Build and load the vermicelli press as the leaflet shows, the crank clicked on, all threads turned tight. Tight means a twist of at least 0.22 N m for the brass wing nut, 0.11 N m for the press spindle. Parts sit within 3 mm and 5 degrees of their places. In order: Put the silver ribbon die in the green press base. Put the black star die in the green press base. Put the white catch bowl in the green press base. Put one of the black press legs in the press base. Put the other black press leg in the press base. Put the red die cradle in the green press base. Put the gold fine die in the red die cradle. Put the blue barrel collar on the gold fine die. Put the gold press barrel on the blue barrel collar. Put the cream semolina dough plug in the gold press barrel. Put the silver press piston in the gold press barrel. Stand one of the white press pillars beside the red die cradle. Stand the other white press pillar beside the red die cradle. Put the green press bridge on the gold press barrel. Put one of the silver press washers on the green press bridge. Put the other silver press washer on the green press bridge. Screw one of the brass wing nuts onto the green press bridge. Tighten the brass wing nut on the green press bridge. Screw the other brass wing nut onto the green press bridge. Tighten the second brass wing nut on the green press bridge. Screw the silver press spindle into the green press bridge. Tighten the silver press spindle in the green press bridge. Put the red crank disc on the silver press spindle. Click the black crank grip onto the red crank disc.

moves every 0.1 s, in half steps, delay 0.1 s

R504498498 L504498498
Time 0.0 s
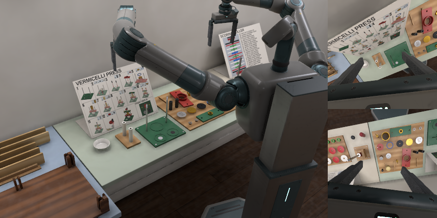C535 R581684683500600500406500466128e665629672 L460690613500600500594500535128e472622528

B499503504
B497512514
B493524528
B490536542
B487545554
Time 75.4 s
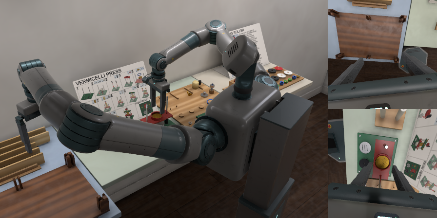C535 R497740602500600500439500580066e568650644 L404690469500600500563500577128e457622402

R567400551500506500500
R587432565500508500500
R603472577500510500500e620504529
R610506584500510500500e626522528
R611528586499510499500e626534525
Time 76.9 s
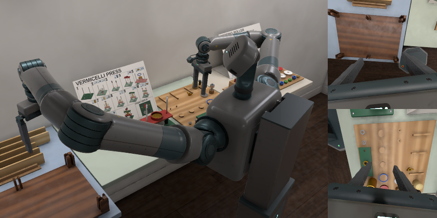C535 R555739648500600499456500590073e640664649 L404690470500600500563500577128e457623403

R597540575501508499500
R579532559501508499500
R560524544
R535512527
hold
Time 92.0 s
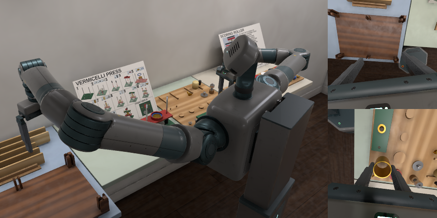C535 R590752654500600500438500579054e673681633 L404690470500600500563500577128e457622403

R429424459
R404432445e416444551
R392436437e399434557
R388436433e392422553
R388436430e383420548
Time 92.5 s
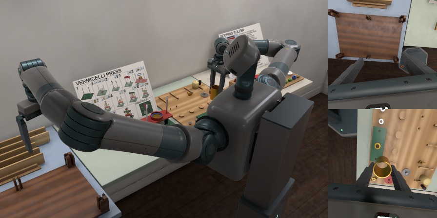C535 R574737646500600500438500579054e661673641 L404690470500600500563500577128e457622403

R388438430e379420541
R386438432e374424534
R386440432e371424526
R385440433e368426517
R385440433e367428509
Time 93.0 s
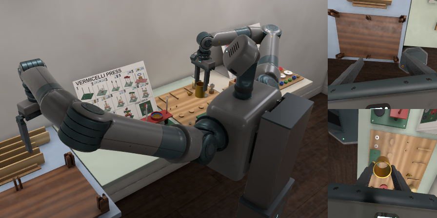C535 R550726632501600500438500579054e636657649 L404690470500600500563500577128e457622403

R385438433e365428499
R386438432e365432491
R386440432e366438483
R385448430e366444478
R382458430e364452471
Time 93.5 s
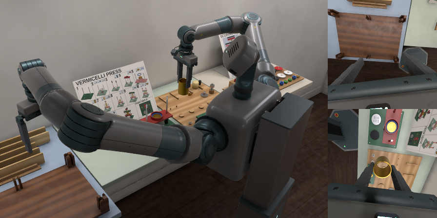C535 R526714618501600500438500579054e608643649 L404690470500600500563500577128e457622403

R381474429e363464467
R382494430e364480465
R398532440e378500470
R417570451e396524481
R446600467e420544492
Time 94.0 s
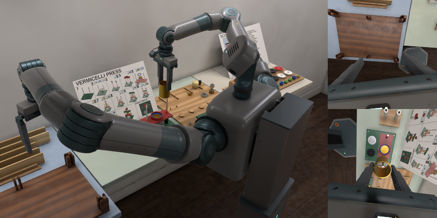C535 R502713604501600500438500579054e580636642 L403690469500600500563500577128e457622402

R465610479e439558501
R483596489e461550505
R490574493
R496542496
hold
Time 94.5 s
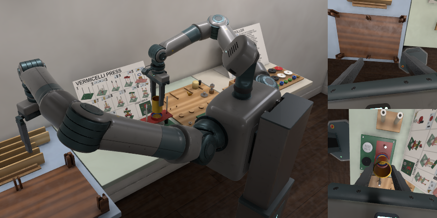C535 R496731601500600500438500579054e568644642 L404690470500600500563500577128e457622402

hold
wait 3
R504496501
R507496501
hold
hold
